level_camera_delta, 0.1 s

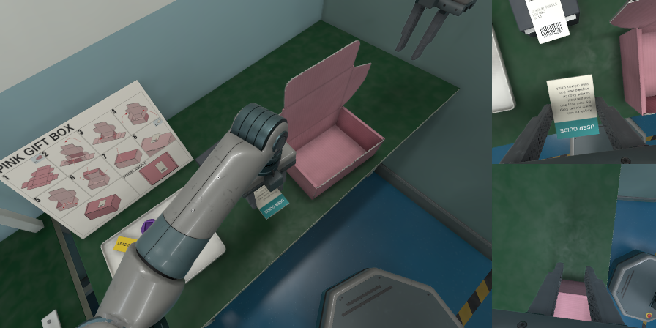R 378 440 555, 0 100 0, 56 0 -83, 35. L -15 550 214, -1 100 0, 83 1 55, 70. Base. Camera 1441, -10 87 48, 99 12 0

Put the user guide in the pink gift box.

R500500500 L573508557500500499498 B500500500
